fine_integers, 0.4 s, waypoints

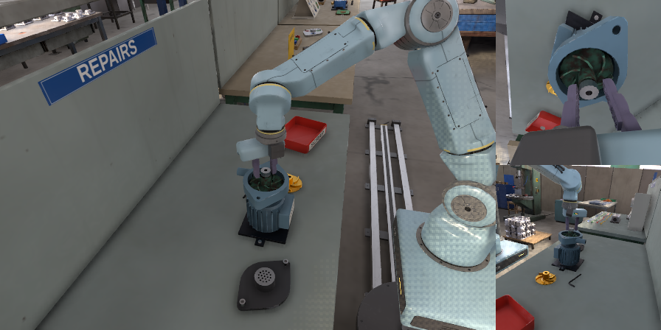R 528 62 188, 0 1 -100, 81 58 1, 32. Camera 388 629 648, 26 -75 -61, -96 -29 -6
52808,6242,18834,-14343,-27890,-179,3152

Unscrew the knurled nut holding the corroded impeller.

52379,7332,18908,-24553,-19460,-158,3151
